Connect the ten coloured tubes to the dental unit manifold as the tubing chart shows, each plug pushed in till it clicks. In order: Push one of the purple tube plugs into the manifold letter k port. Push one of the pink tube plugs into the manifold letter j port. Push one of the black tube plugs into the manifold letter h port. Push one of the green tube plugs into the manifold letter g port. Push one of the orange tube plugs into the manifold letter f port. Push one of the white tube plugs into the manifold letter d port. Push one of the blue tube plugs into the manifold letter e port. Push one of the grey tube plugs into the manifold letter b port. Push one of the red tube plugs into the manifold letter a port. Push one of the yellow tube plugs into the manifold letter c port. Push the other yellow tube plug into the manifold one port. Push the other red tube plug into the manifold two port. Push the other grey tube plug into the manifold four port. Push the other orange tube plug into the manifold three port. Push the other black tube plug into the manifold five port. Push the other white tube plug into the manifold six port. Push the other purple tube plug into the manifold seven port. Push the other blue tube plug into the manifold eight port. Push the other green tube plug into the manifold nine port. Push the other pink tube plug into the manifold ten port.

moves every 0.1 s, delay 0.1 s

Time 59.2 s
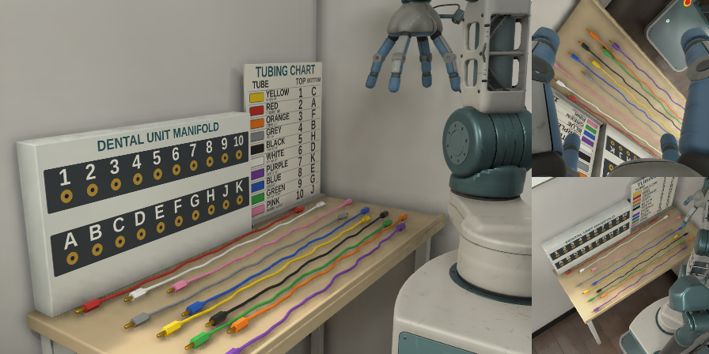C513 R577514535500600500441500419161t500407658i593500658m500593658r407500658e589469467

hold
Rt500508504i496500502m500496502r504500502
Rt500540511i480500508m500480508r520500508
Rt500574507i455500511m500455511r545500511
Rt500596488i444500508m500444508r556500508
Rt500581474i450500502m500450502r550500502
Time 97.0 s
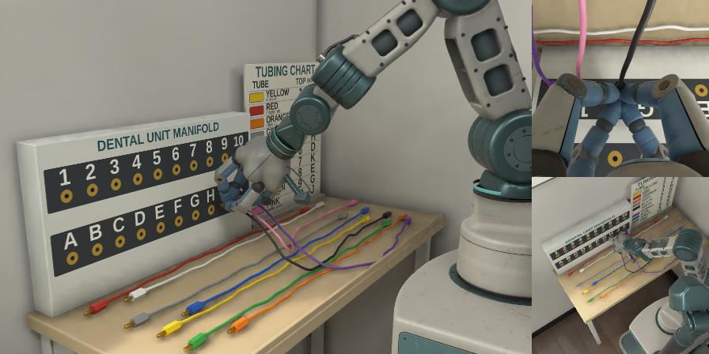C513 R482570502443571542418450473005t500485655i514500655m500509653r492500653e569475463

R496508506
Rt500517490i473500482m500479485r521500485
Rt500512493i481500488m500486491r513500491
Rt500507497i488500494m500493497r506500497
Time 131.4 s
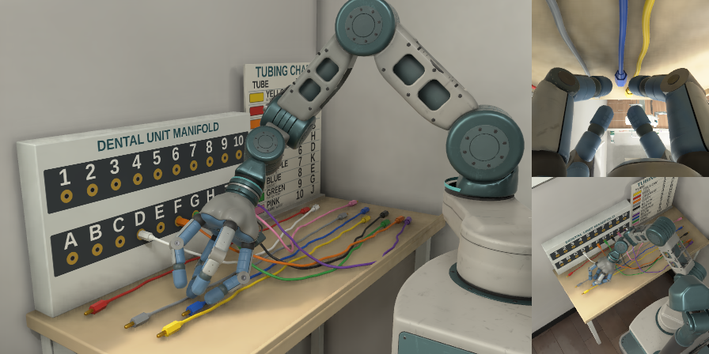C513 R472590442460571442530450419031t500475657i525500658m500525657r476500657e541490479

R499506499t500504500i494500500m500496500r505500500e498506500
R501504500t500504500i496500500m500496500r505500500e500503500
R499504500t500504500i498500501m500496500e499502500
Rt500508496i490500495m500488494r513500494e499502500
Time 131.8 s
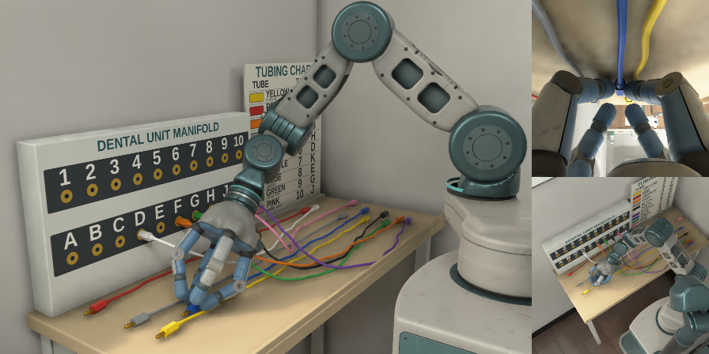C513 R472591442460571442530450419022t500480657i517500656m500520657r481500657e541492479

R499503500t500517491i477500486m500475486r525500485
Rt500521488i471500481m500472482r528500481
Rt500520489i471500481m500477485r522500484
R500498500t500520488i470500480m500476483r523500483
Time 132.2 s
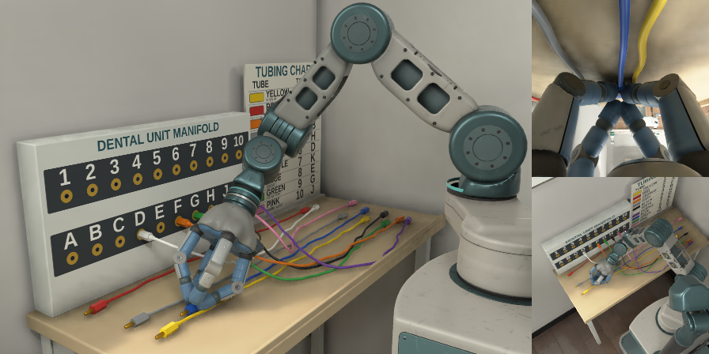C513 R472592442460571442530450418007t500484655i514500655m500510653r492500652e540492479

R500495500t500520488i470500479r523500483
R501492500499504500500
R501490500499509501500
R501483501500517501500
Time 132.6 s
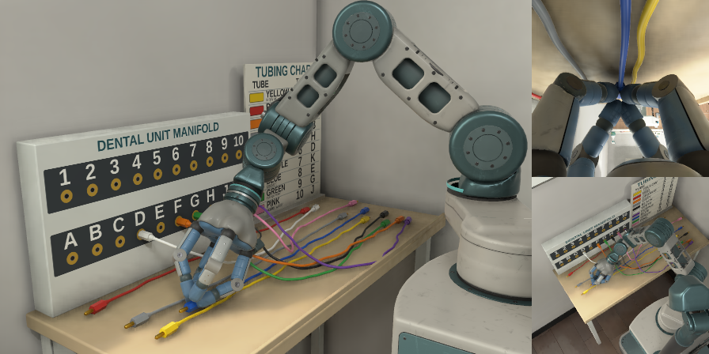C513 R472589442457571443527450418007t500484655i513500655m500510653r492500652e543489478

R501475502500524500500
R501471505500529500500
R499471508501532500500
R497472513501533499500
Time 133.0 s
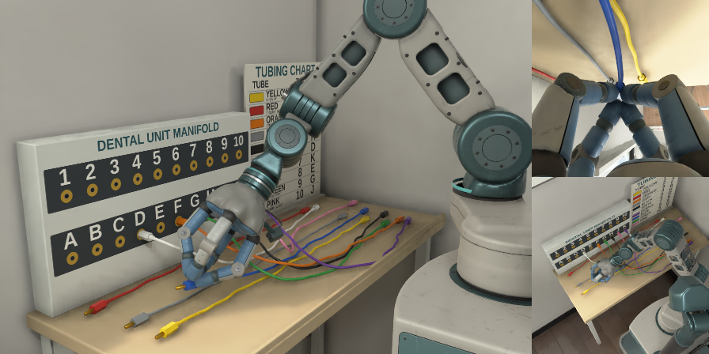C513 R471579444440570462496450414007t500484655i513500655m500510653r492500652e557478468

R496474517500534500500
R494478522500534500500
R492483525501534500500
R490489527501534500500
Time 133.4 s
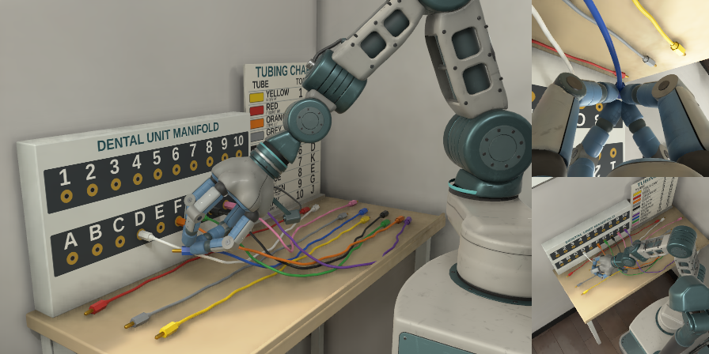C513 R469569453429571494456450426007t500484655i513500655m500510653r492500652e567472460

R488494529501534500500
R487500529501534500500
R486505528501532500500e469513482
R486509525501526500500
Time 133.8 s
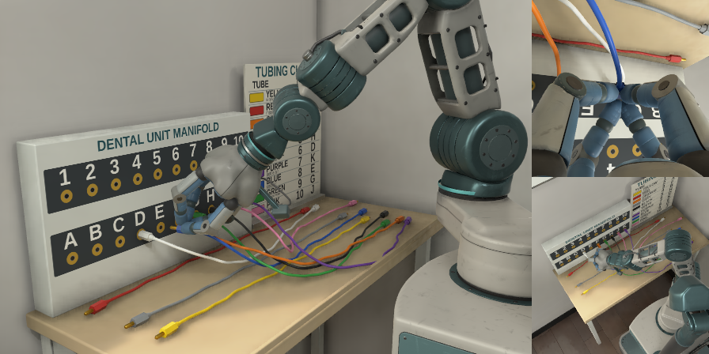C513 R465568466435571527427450454007t500484655i513500655m500510653r492500652e558475455

R488512522501519500500
R490511515501510500500
R494507510
R498503505500501500500
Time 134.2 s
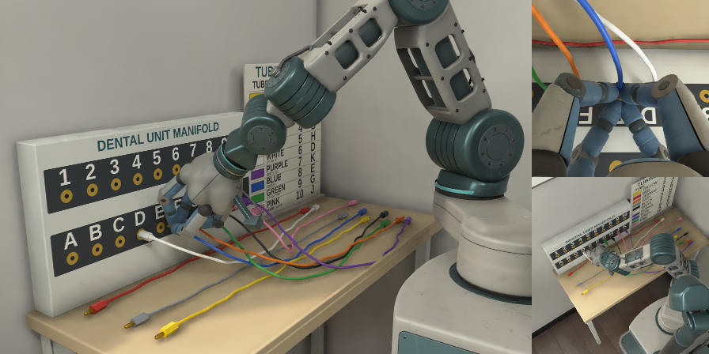C513 R460572474442570541418450472007t500484655i513500655m500510653r492500652e549479452

hold
hold
hold
hold
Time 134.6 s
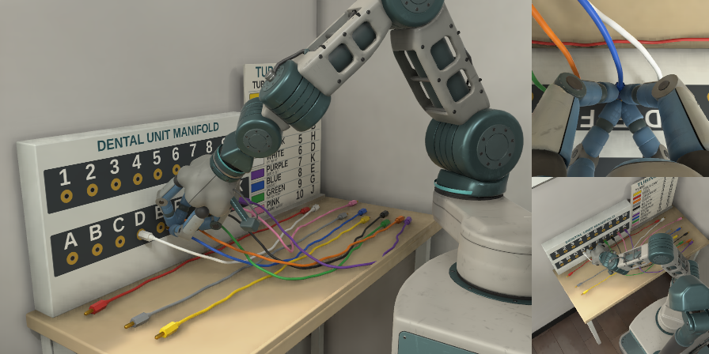C513 R460572475443570542418450472007t500484655i513500655m500510653r492500652e549479452

R497501501500499500500
R494501502500498500500
R494501502
R496501503
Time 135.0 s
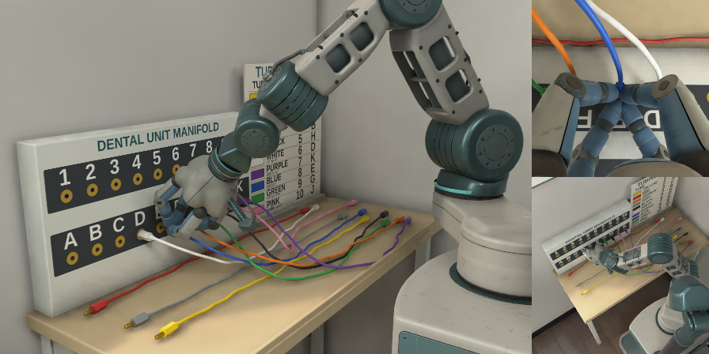C513 R458573476442570541419450471007t500484655i513500655m500510653r492500652e548479453

R496500503
R495500503
R495499503
R496498504
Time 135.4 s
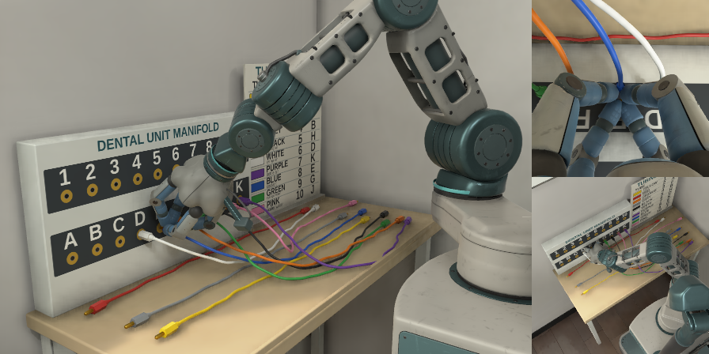C513 R457573477442571541419450471007t500484655i513500655m500510653r492500652e546480454

R495497506
R493498508
R492499509
R492498509501500502500
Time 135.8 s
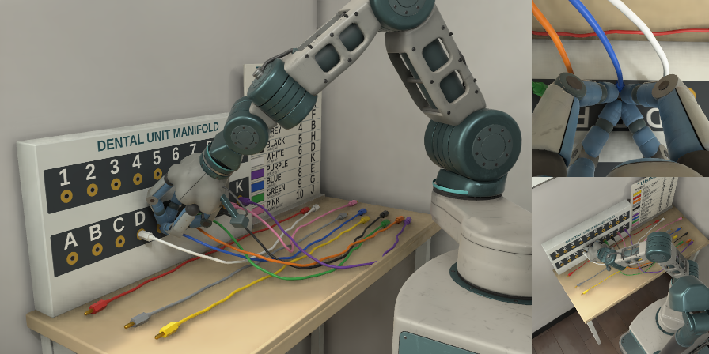C513 R455572478442571540418450470007t500484655i513500655m500510653r492500652e546480455

R493499508505500507500
R495500506509501512500
R497499504508501511500
hold
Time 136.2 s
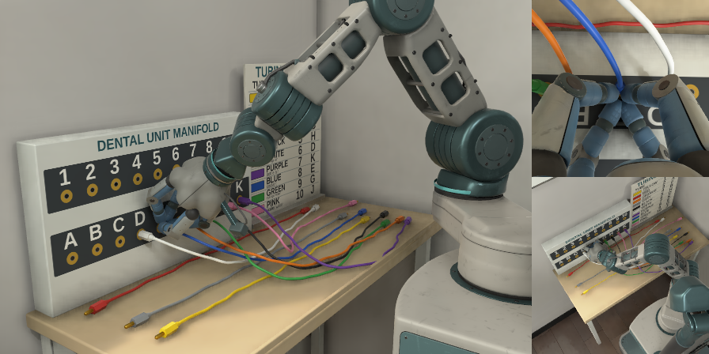C513 R455572479435561545424445466006t500484655i514500655m500510653r492500652e544482452

hold
hold
R497499503t500517491i473500482m500479486r520500486
R499500501t500507496i487500492m500493495r506500495
R500500500t500495501i505500500m500509503r489500503
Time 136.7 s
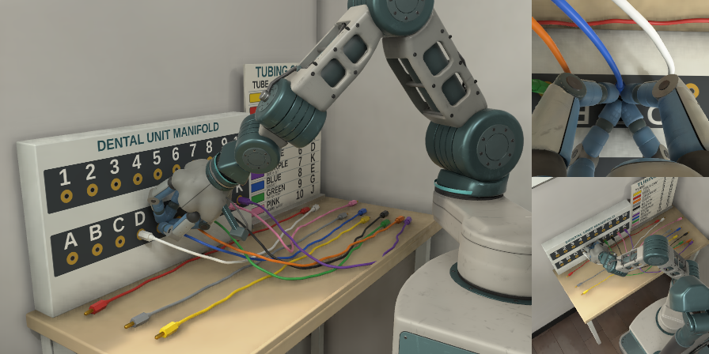C513 R455572479435560546425444466007t500484655i514500655m500510653r492500652e544482451

R502500499t500490503i511500502m500515505r483500505
R503501498t500490503i512500503
R504499497t500492502i511500503m500512504r488500504
R504495497t500497501i505500501m500510503r490500503
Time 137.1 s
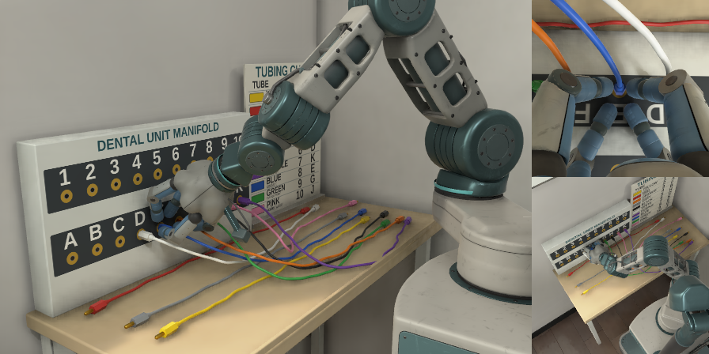C513 R456571478434559546425443466031t500473658i527500658m500523657r477500656e545482450

R507491495500499500500t500501500i501500500m500509502r492500503
R511484489500495500500i498500500r494500502
R514478483501490499500m500499500r501500500
R514475475502482498500i499500500
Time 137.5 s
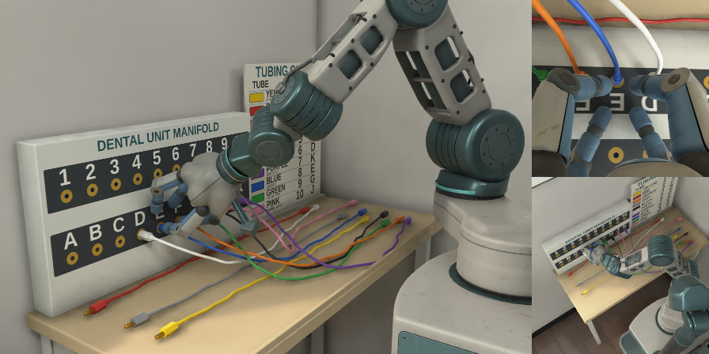C513 R460565473431559542427444460036t500474658i526500658m500529658r471500659e553477451

R511476470502475498500m500496499r503500499
R505482465501470497500
R500489461501467497500
R494499460501466496500
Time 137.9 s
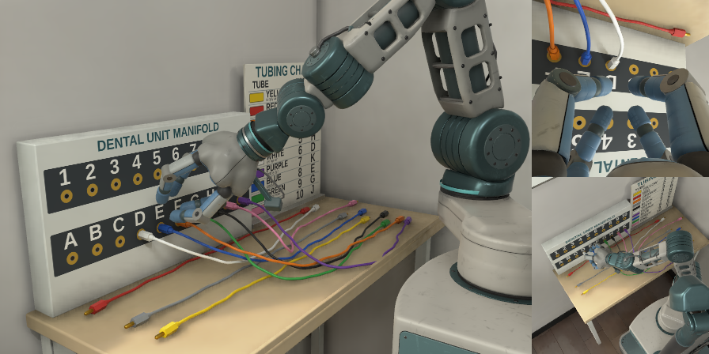C513 R462558458422561514447448433032t500474658i526500658m500526658r474500658e566471458

R490506461501466496500
R487515464500465496500
R487523468500465496500
R487530474499466496500e456522517
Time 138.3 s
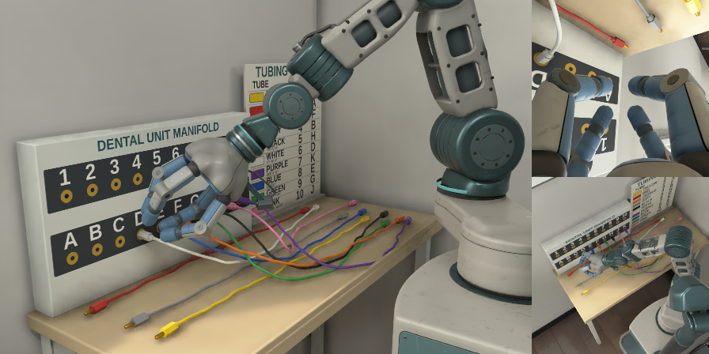C513 R457565441430567473487452413032t500474658i526500658m500526657r474500658e558473462

R489535480499466495500
R492537488499468495500
R493535494499471496500
R496528498499478497500
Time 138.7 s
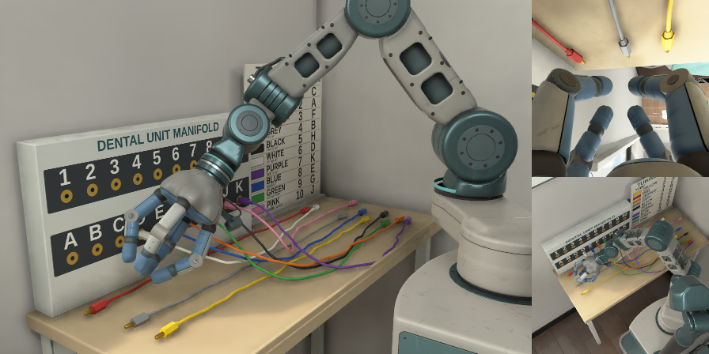C513 R454578435450570450518451414032t500474658i526500658m500526657r474500658e538485470

R499518500499486498500
R500508500
hold
R500501500500500500500
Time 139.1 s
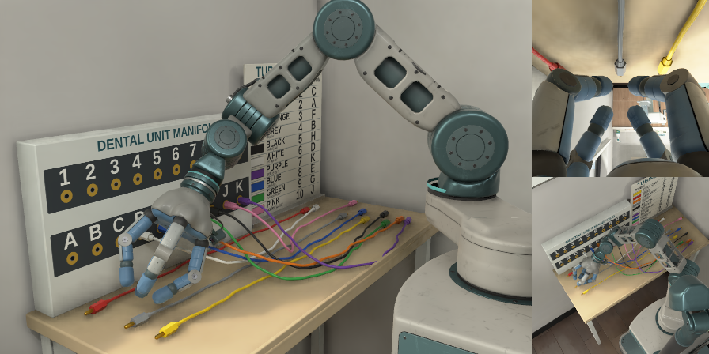C513 R454583435458571443527450418032t500474658i526500658m500526657r474500658e532490474

hold
hold
R499508498
R497516496500500499500
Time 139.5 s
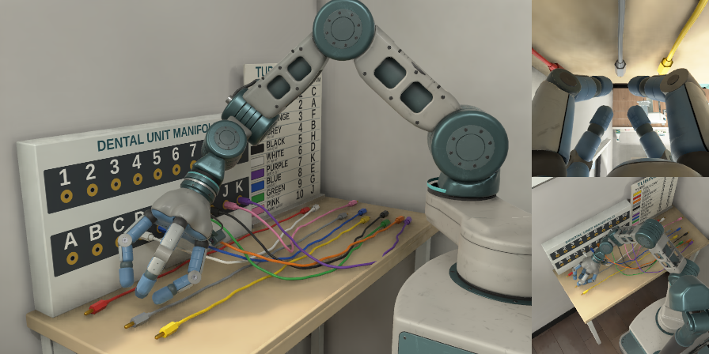C513 R454584435458571443528450418032t500474658i526500658m500526657r474500658e531491474

R496518495
R496514495t500506500i494500500m500495500r506500500
R498509497
R499506499t500506500i494500500m500495500r506500500
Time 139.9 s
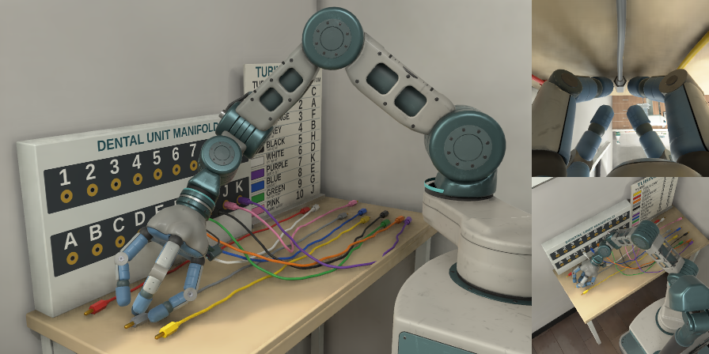C513 R453591433459571443527450418025t500479658i522500658m500522657r478500658e527495473

R500503500t500504500i496500500m500495500r505500500
R500503500t500509496i487500494m500488495r513500494
Rt500517491i476500487m500478488r523500487
R500503499t500515492r520500489
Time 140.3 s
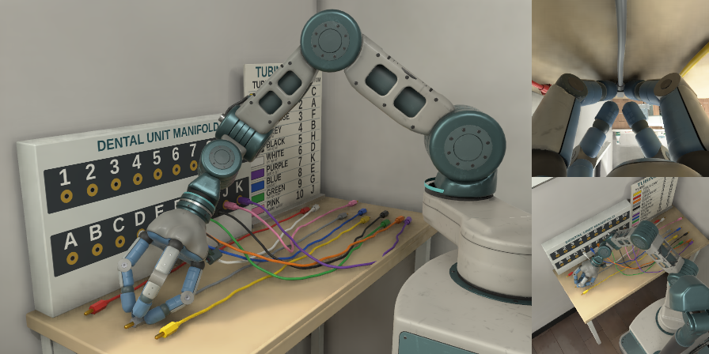C513 R453592433458571443527450418008t500484657i517500657m500510653r491500653e527495473

R500502499t500511494i482500491m500491495r509500495
Rt500513494i480500490m500490495r510500495
R500499499t500520489i470500481m500480487r520500487
R500496499t500523486i466500476m500475482r524500482
R500493499500504500500i466500476r524500482
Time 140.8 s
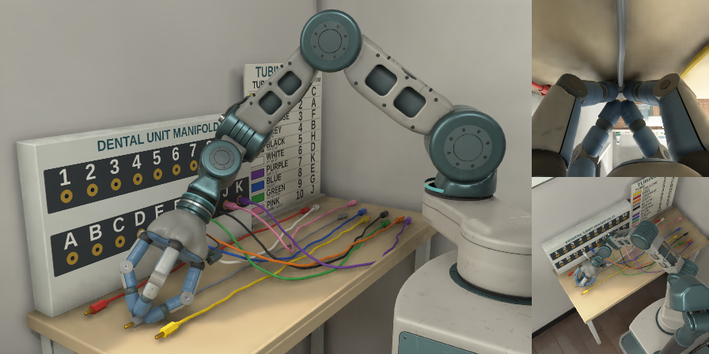C513 R453591433458571443527450418006t500485656i517500657m500510653r492500653e527495473

R500491500500509500500i466500476
R501487500500517500500
R501481500500525500500
R500477500501531500500
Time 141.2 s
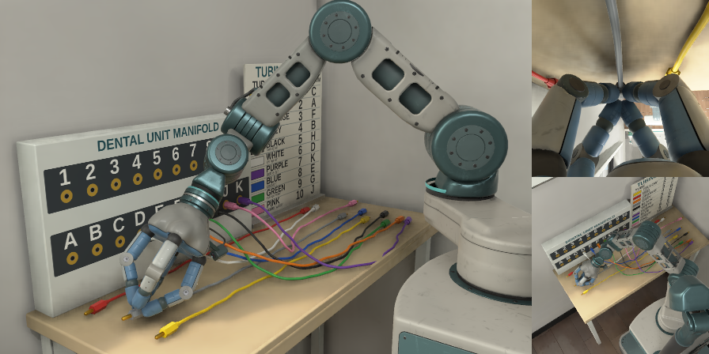C513 R452587433449571451512450414005t500485656i516500657m500510653r492500653e534487468

R499475501501534500500
R497476503501535500500
R495476506501536500500e522484471
R491478509501536501500e513492473
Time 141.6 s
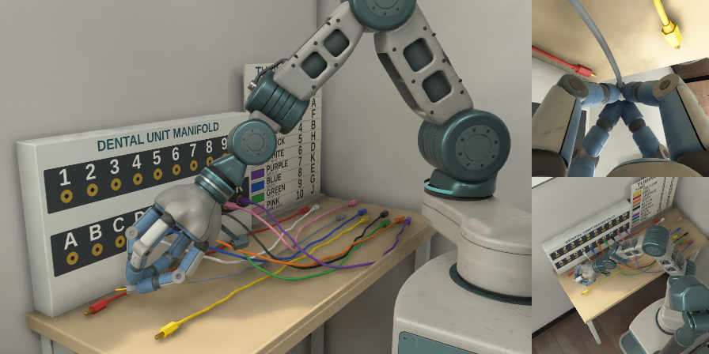C513 R451577435433571481471450418005t500486656i516500657m500510653r492500653e545477456

R488481512501536501500
R484488514501536500500
R482495514500536500500
R482501514501534501500
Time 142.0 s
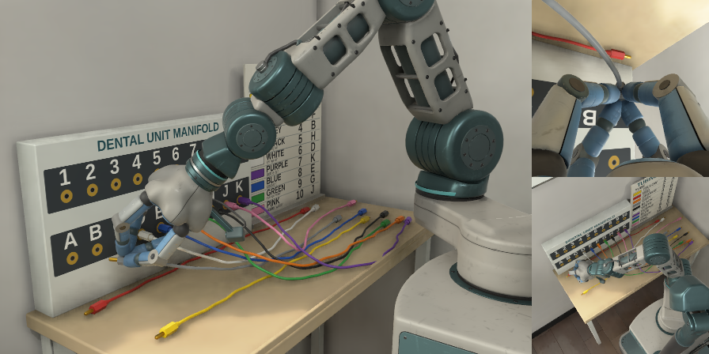C513 R446570441432571516435450443005t500486655i516500657m500510653r492500653e541479445

R484504513501530501500
R488505509501521500500
R493504505501512500500
R497502502501506500500
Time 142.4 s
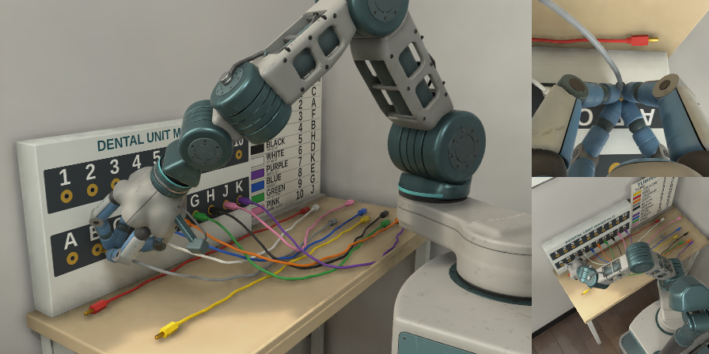C513 R440572447442571540419450471005t500486655i516500657m500510653r492500653e530484437

R499501501
hold
hold
hold
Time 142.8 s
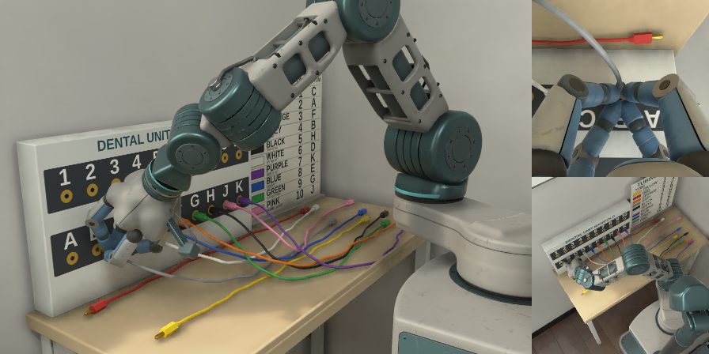C513 R440572447443571542418450472005t500486655i516500657m500510653r492500653e529484436

hold
hold
R498501503
R495501505
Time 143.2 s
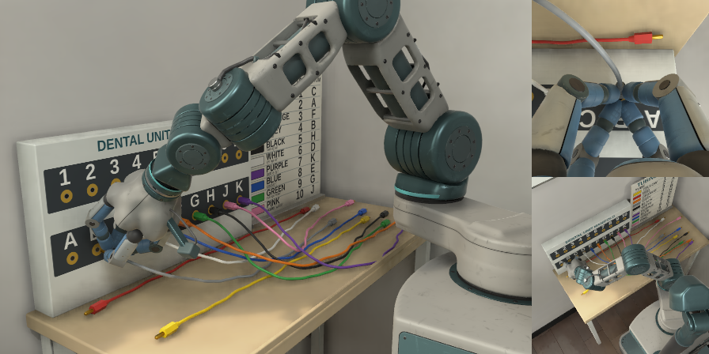C513 R440572447443571542418450472005t500486655i516500657m500510653r492500653e529484437

R494501505
R495500503
R496500503
R496500504
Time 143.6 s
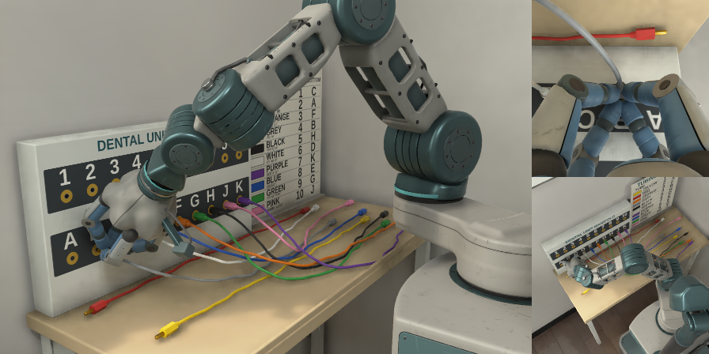C513 R438573449443571542418450472005t500486655i516500657m500510653r492500653e527485437

R495499504
R495498504
R494498505
R493498507
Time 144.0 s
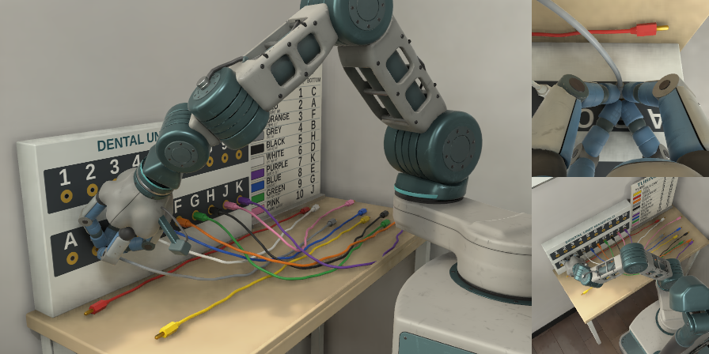C513 R436572450443571542418450472005t500486655i516500657m500510653r492500653e526485438

R492498508
R491498510500500502500
R492500509504501507500
R495501506508501512500
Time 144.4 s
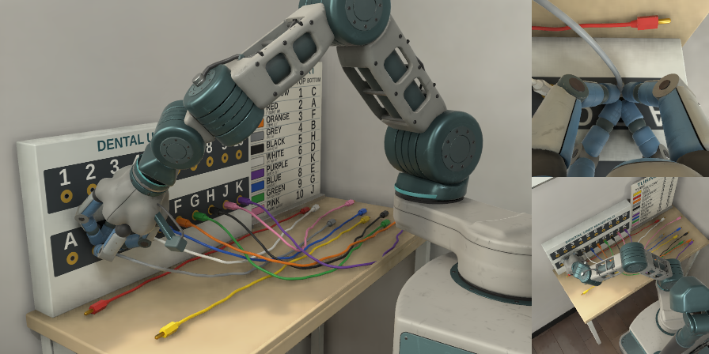C513 R434572452441569542419449471005t500486655i515500656m500510653r492500653e526486438

R497500504507501511500
hold
R495499506501500502500
hold
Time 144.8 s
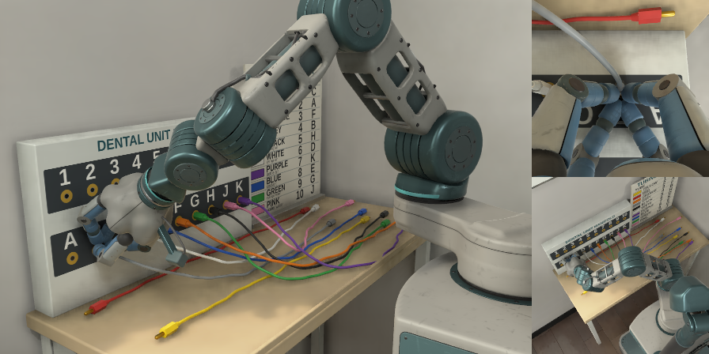C513 R435572451436562546423444468005t500486656i515500656m500510653r492500653e525487435

hold
R497500504t500518489i471500481m500479485r520500485
R499500501t500507495i486500491m500492494r506500495
R500500500t500494501i504500500m500509503r489500503
R501500499t500489502i510500502m500515504r483500505
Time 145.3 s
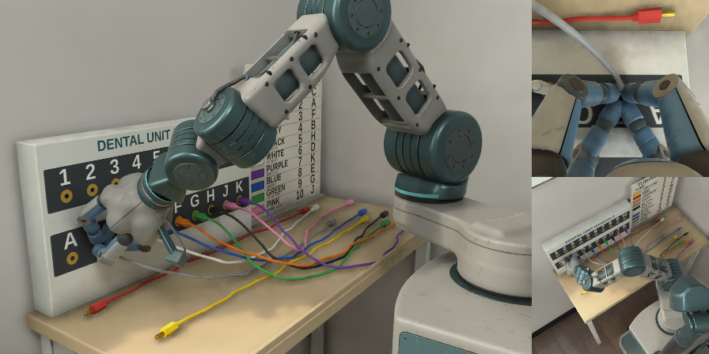C513 R435572451436561546424444468007t500485655i515500656m500511653r491500653e526487435

R503501498t500489502i511500502m500514504
R504499498t500491502i510500502m500514504r487500504
R507495496t500497501i505500501m500511503r489500503
R511491494t500504500i495500500m500501502r500500502
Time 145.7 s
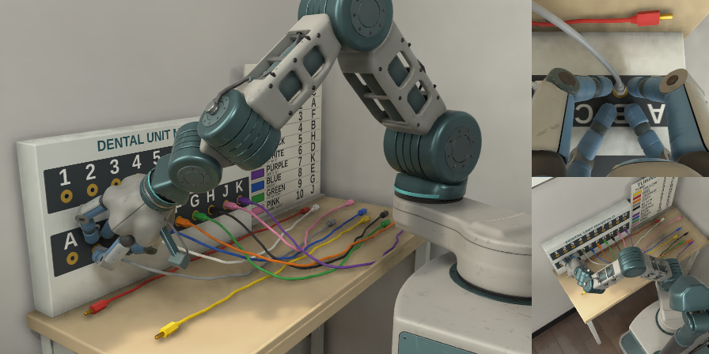C513 R436571450436561546424444468034t500473658i527500658m500525657r475500657e527487434

R510490494499500498500t500506500i494500500
R503495498497500496500t500506500i494500500m500494500r506500500
R493518506495500492500t500506500i494500500m500494500r506500500
R486539511493500490500t500506500i494500500m500494500r506500500e479517508
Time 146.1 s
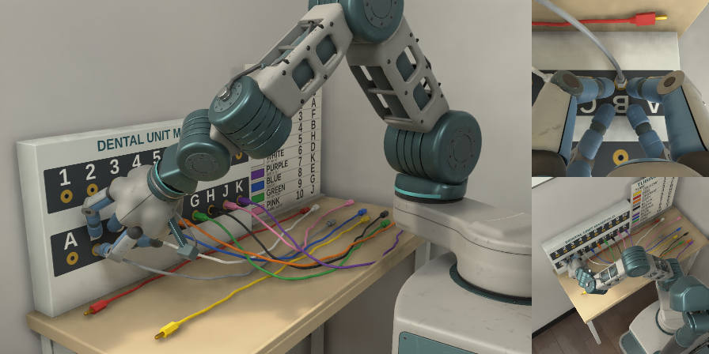C513 R439569449438564545422445470024t500479658i521500658m500522658r479500658e528485436

R488540509494500491500t500506500i494500500m500494500r506500500
R496527505495500494500t500506499i494500499m500498499r502500499
R496524505t500506499i494500499m500499499r502500499
Rt500505500i494500500
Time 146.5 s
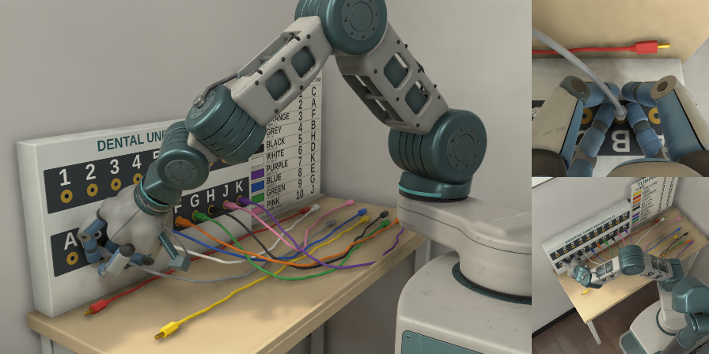C513 R436584451446574540416453474010t500487657i514500657m500516657r485500657e522490438

Rt500504500i495500500
Rt500505500i495500500
Rt500503499i496500498m500500501r501500500
R498505501t500505497i493500496m500497499r504500499
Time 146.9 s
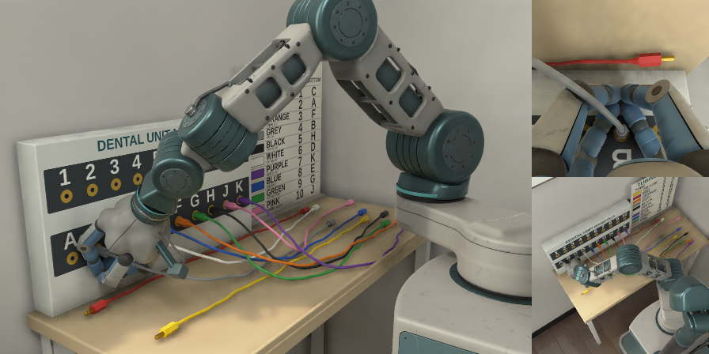C513 R435584451446574539416453474007t500490659i511500659m500515656r485500656e522490438

R498513502t500505497
R498518501m500498500
R498517501t500508496i487500494m500494498r507500497
R499514501t500517490i474500484m500481489r520500488
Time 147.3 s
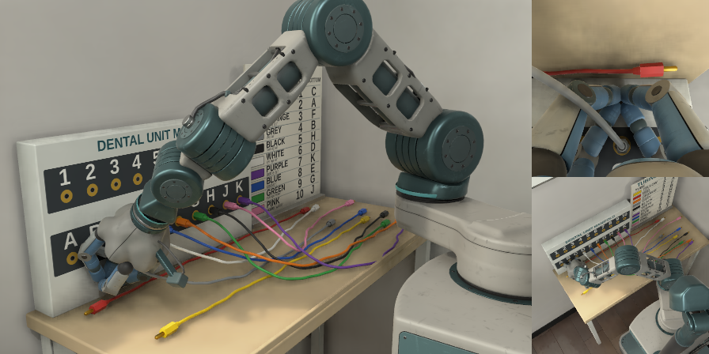C513 R435589451446574539416453474003t500490658i511500658m500513655r488500656e519493437

R499510501t500525483i464500472m500471479r530500478
R500505499500500500500i464500472m500472479r530500478
R502503497
R506503494
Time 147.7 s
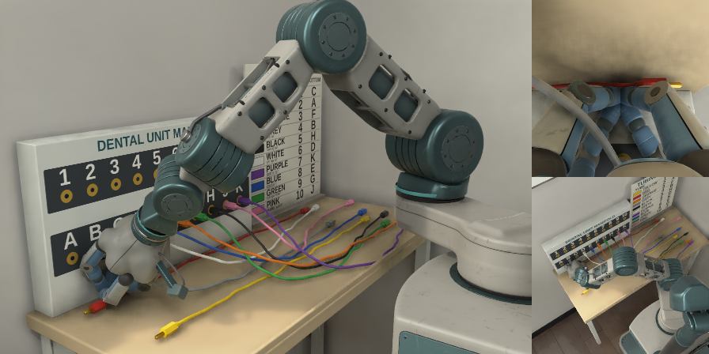C513 R435592452446574539416452474000t500491657i509500657m500510654r491500655e518494436

R511503491
R514502489
R516501487
R517500487
